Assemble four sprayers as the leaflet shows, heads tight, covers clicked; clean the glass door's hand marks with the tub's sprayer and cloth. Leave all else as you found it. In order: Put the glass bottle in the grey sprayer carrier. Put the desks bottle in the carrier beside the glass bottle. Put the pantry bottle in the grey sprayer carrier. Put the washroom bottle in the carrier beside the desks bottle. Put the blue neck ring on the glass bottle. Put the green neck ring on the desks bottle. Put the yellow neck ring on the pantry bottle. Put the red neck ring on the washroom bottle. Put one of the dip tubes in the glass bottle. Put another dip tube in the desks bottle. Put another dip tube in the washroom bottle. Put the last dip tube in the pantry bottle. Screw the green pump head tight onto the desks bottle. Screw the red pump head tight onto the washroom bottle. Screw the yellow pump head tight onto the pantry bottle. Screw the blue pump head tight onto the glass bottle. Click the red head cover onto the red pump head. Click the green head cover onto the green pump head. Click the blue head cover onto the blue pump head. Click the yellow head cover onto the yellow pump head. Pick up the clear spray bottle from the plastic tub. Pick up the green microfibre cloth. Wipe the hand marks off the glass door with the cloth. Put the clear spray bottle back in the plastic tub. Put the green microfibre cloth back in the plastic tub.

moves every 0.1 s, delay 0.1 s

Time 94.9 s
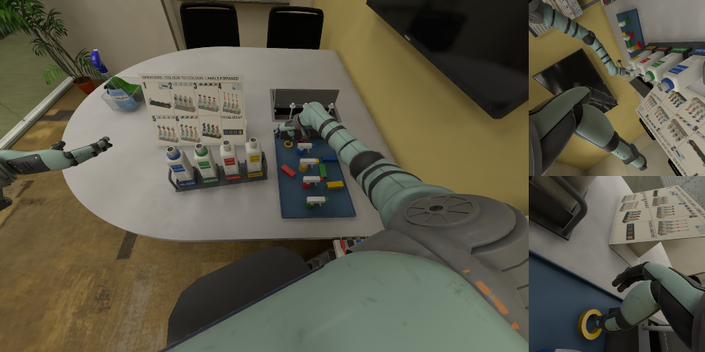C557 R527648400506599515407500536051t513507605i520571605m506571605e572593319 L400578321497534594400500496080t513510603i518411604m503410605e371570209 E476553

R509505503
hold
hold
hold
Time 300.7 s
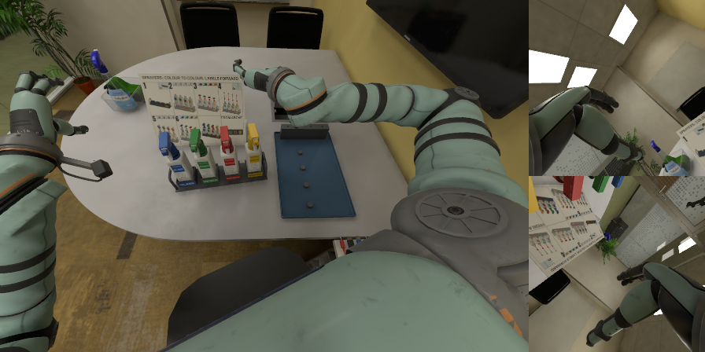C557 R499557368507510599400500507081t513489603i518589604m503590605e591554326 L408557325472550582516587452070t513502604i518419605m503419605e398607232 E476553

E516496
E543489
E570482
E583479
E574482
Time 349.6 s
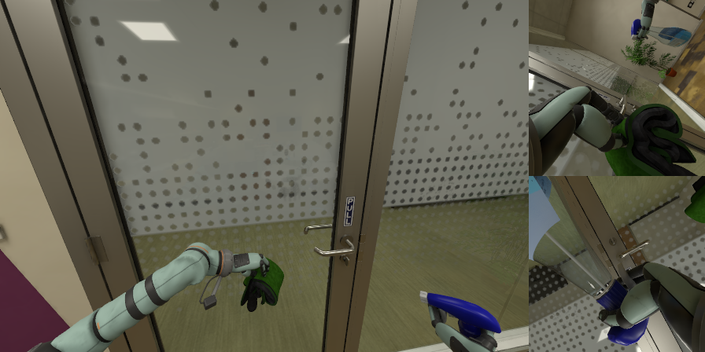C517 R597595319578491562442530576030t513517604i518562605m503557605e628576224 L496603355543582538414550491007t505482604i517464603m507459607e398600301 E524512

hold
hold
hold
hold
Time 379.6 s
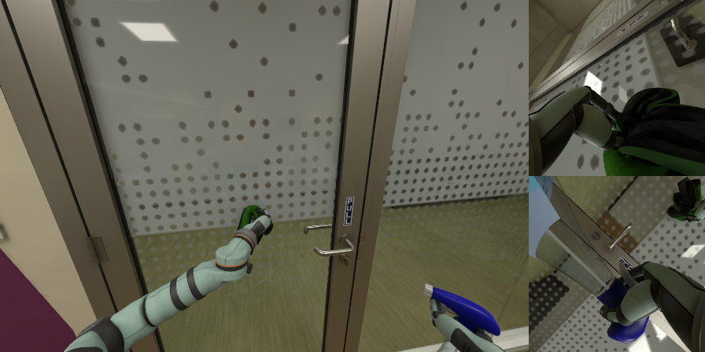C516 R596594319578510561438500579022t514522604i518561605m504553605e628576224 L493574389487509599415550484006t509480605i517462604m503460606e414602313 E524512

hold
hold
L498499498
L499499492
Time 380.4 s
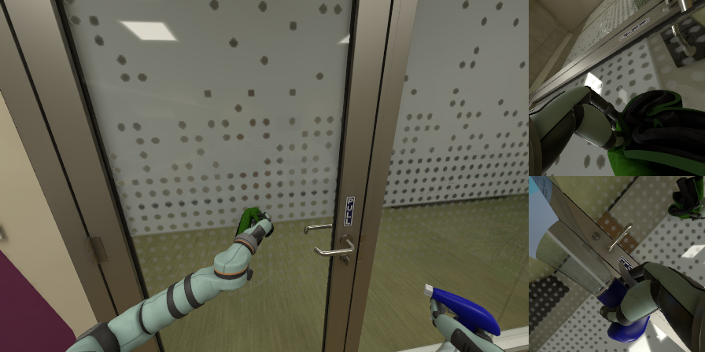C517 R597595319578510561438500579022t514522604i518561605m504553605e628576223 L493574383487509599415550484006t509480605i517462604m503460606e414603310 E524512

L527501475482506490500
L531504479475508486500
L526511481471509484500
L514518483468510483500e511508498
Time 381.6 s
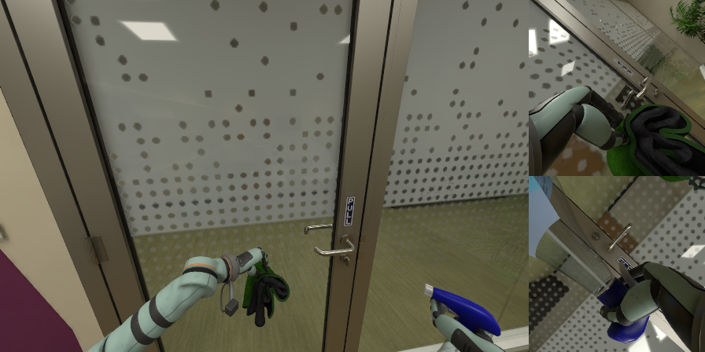C517 R597594319578510561438500579022t514522604i518561605m504553605e628576223 L496601357542582539438558447005t507480605i517463604m503460606e406612296 E524512

L499499499500500500500
hold
hold
hold
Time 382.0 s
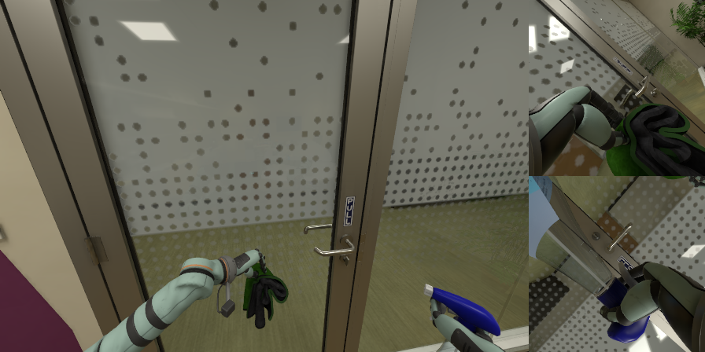C517 R596594319578510561438500579022t514522604i518561605m504553605e628576223 L495602357543582538438557446005t507480605i517463604m503460606e405612295 E524512

hold
L501498498
L502498498
hold
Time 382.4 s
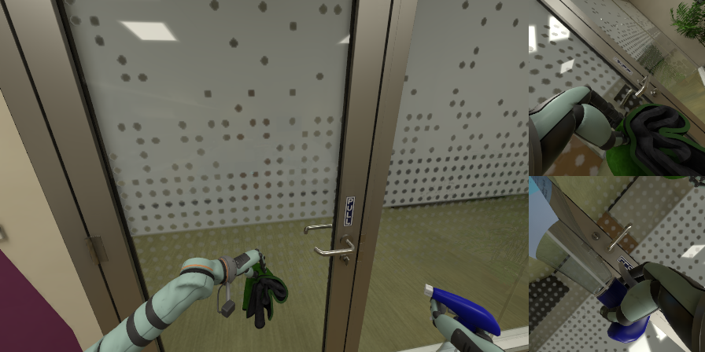C517 R597594319578510561438500579022t514522604i518561605m504553605e628576223 L495602357543582538438557446005t507480605i517463604m503460606e405612296 E524512

hold
hold
hold
hold
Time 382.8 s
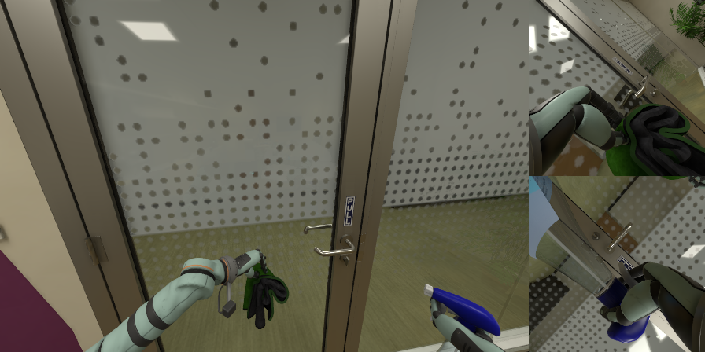C517 R596594319578510561438500579022t514522604i518561605m504553605e628576223 L496602357543582538438557446005t507480605i517463604m503460606e405612296 E524512

hold
hold
hold
hold
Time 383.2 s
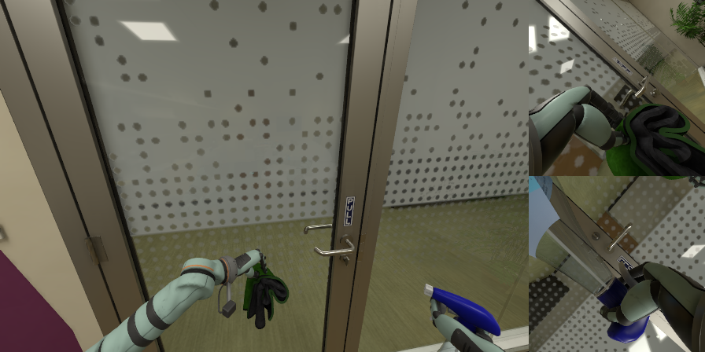C517 R596594319578510561438500579022t514522604i518561605m504553605e628576223 L496602357543582538438557446005t507480605i517463604m503460606e405612296 E524512

hold
hold
hold
hold
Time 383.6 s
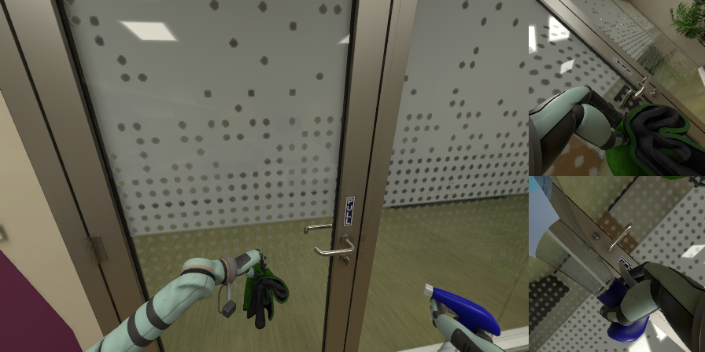C517 R596594319578510561438500579022t514522604i518561605m504553605e628576223 L496602357543582538438557446005t507480605i517463604m503460606e405612296 E524512

hold
hold
hold
hold
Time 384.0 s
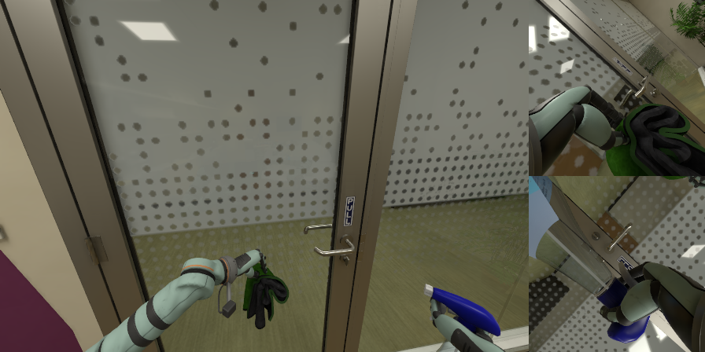C517 R596594319578510561438500579022t514522604i518561605m504553605e628576223 L496602357543582538438557446005t507480605i517463604m503460606e405612296 E524512

hold
hold
hold
hold
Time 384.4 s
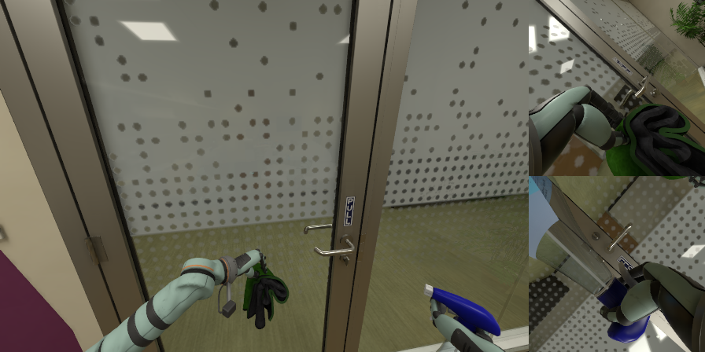C517 R596594319578510561438500579022t514522604i518561605m504553605e628576223 L496602357543582538438557446005t507480605i517463604m503460606e405612296 E524512

hold
E493501
E476503
E451505
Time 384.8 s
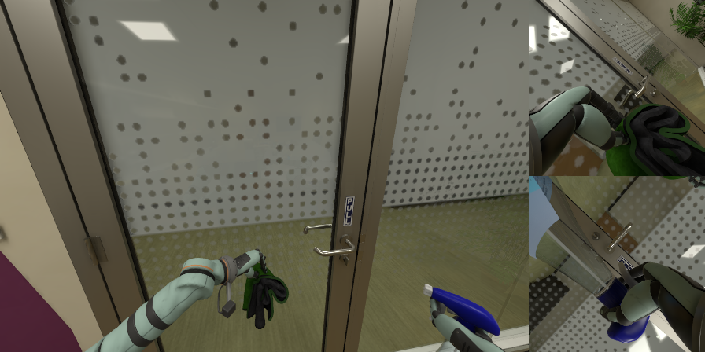C517 R596594320578510562438500578022t514522604i518561605m504553605e628576224 L495602357542582539439557446005t507480605i517463604m503460606e405612295 E524512

E422508
E396511
E372514
E354516
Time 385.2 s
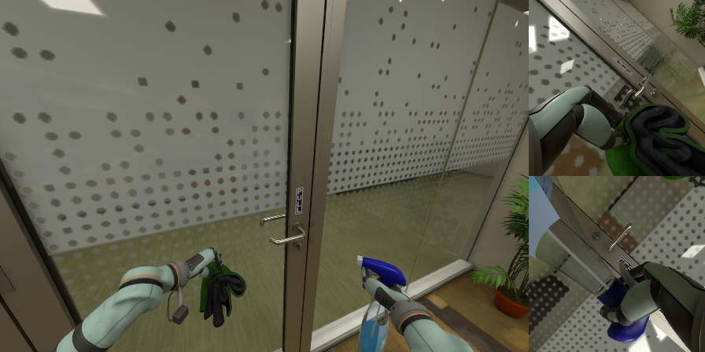C519 R566594344557510582418500557022t514522604i518561605m504553605e624575261 L458601350529582549457557430005t507480605i517463604m503460606e390612265 E507514

E341518
E335519
E335518
E343517
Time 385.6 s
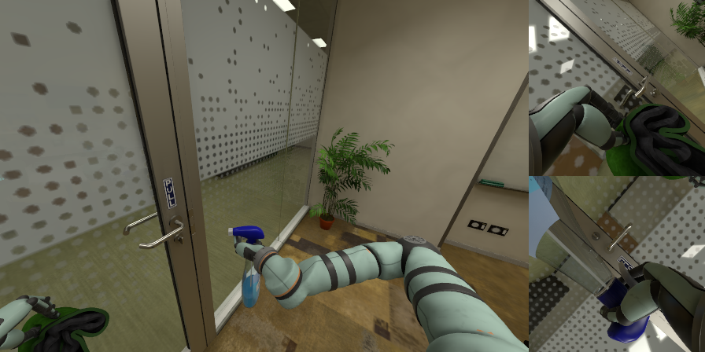C522 R479592360493510599400500493022t514522604i518561605m504553605e576574332 L391600298492582557510557419005t507480605i517463604m503460606e391610188 E468518

E356516
E375514
E398511
E426508
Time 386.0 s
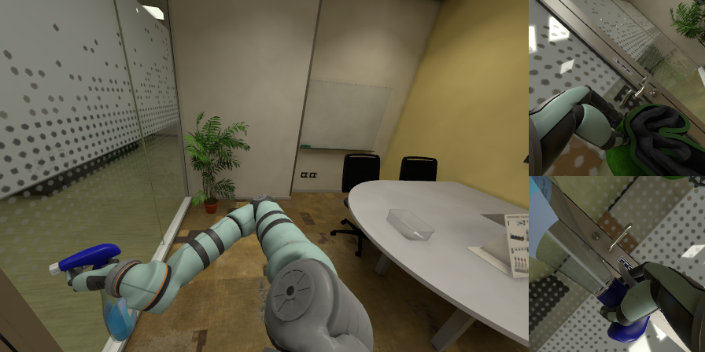C524 R403592320434510574426500433022t514522604i518561605m504553605e497573358 L372599217459582540558557442005t507480605i517463604m503460606e439610131 E430522

E457505
hold
hold
hold
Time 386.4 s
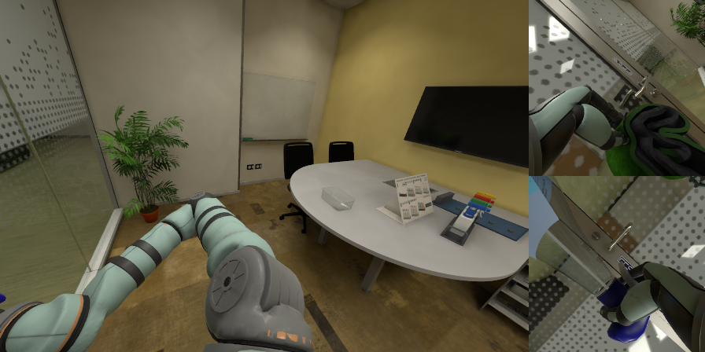C524 R383592293417510555444500417022t514522604i518561605m504553605e465573353 L379599186450582529570557458005t507480605i517463604m503460606e465610119 E416524

hold
hold
hold
hold
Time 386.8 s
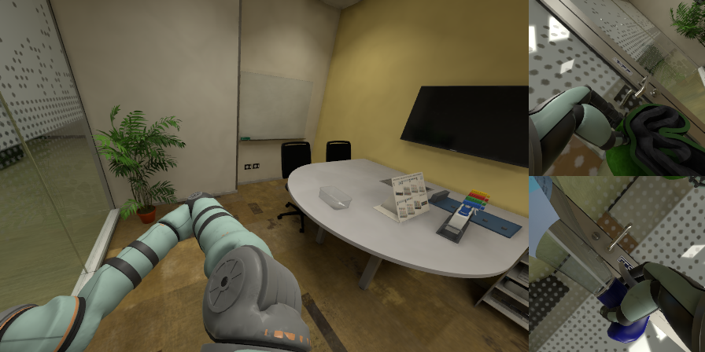C524 R383592292417510554446500416022t514522604i518561605m504553605e463573353 L379599184450582528571557459005t507480605i517463604m503460606e467610118 E415524

hold
hold
hold
hold
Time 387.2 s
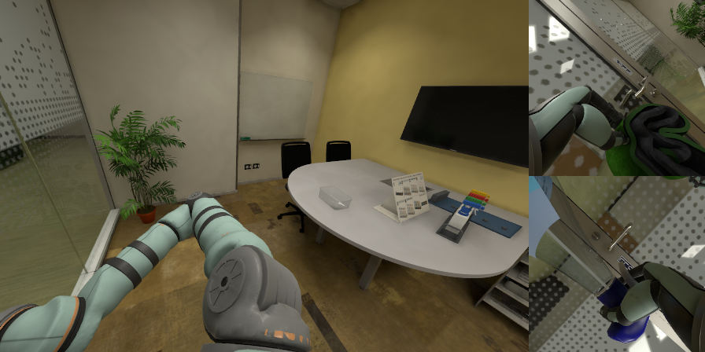C524 R383592292417510554446500416022t514522604i518561605m504553605e463573353 L379599184450582528571557459005t507480605i517463604m503460606e467610118 E415524

hold
hold
E501500
E513503
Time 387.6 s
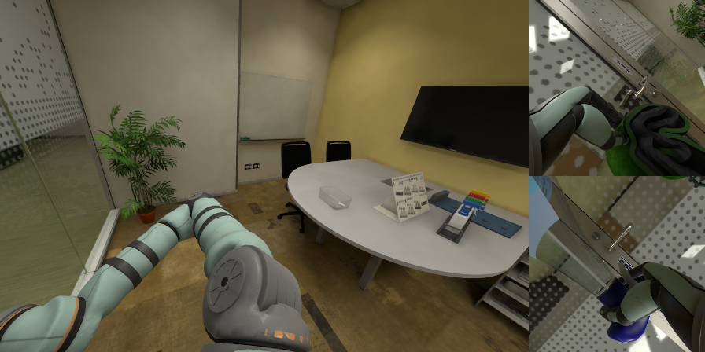C524 R383592292417510554446500416022t514522604i518561605m504553605e463573353 L379599184450582528571557459005t507480605i517463604m503460606e467610118 E415524

E536509
E566516
E597524
E623530
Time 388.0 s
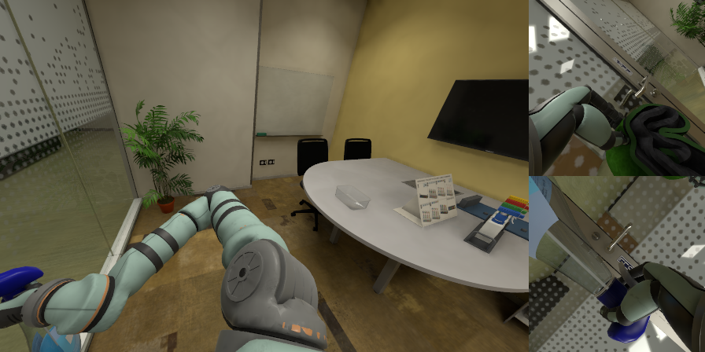C527 R392591307424510565435500424022t514522604i518561605m504553605e480572357 L374598201454582534565557450005t507480605i517463604m503460606e452609124 E423526

E642535
E654538
E658539
E653537
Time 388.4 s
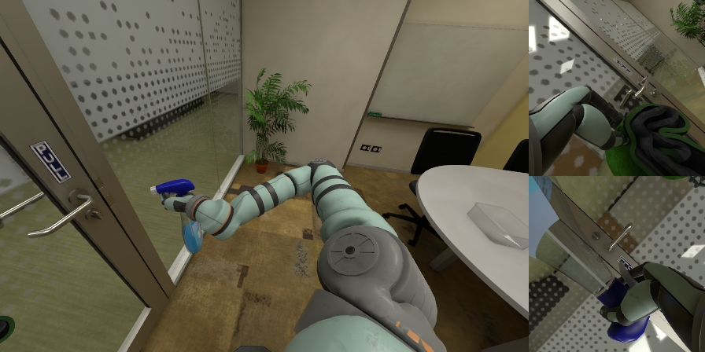C538 R453587355473510596404500473022t514522604i518561605m504553605e554568347 L379595276481582554526557422005t507480605i517463604m503460606e401605169 E457534

E640534
E620529
E593523
E561515
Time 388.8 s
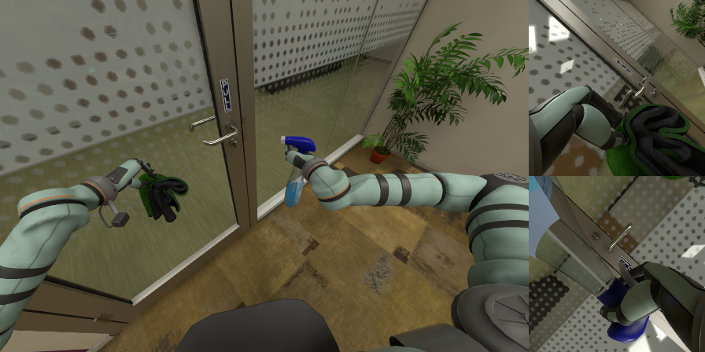C548 R536584360536510593407500536022t514522604i518561605m504553605e613565293 L431591341517582555475557422005t507480605i517463604m503460606e384602242 E493543

hold
hold
hold
hold
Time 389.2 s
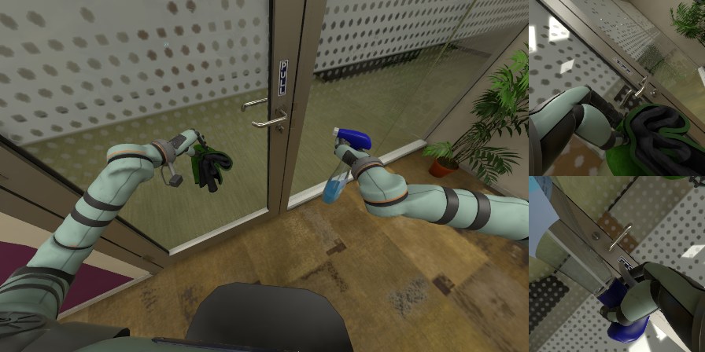C551 R562583350554510583416500554022t514522604i518561605m504553605e623564269 L454590353528582550459557429005t507480605i517463604m503460606e389601266 E505546

hold
hold
hold
hold
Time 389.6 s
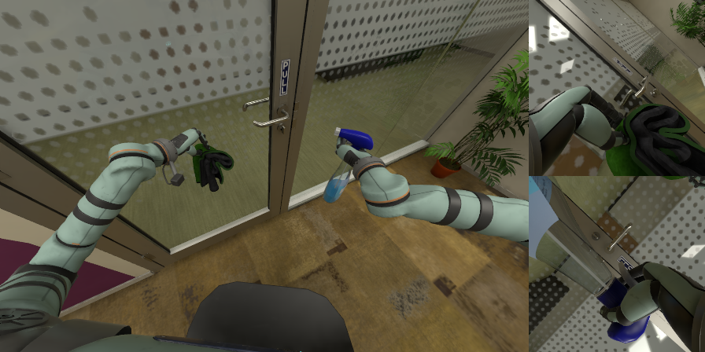C551 R563583350555510583416500555022t514522604i518561605m504553605e623564269 L455590353528582550459557429005t507480605i517463604m503460606e389601266 E505546

hold
hold
hold
hold
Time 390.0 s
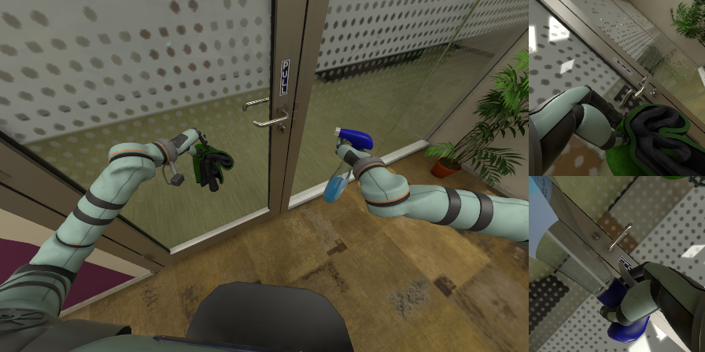C551 R563583350555510583416500555022t514522604i518561605m504553605e623564269 L455590353528582550459557429005t507480605i517463604m503460606e389601266 E505546

hold
hold
hold
hold
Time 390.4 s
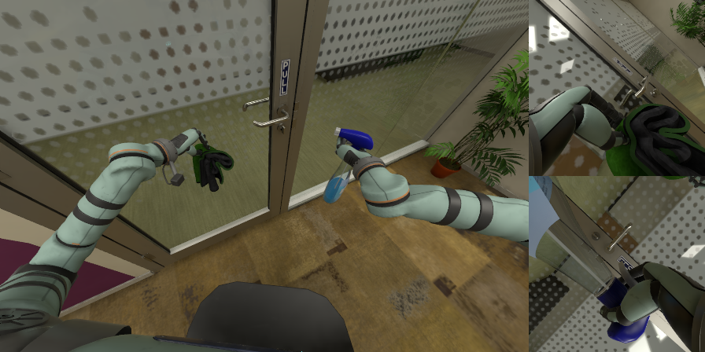C551 R563583350555510583416500555022t514522604i518561605m504553605e623564269 L455590353528582550459557429005t507480605i517463604m503460606e389601266 E505546

R500498499502500505500
R500498499504501510500
R500498498505502515500
R500497498507502519500
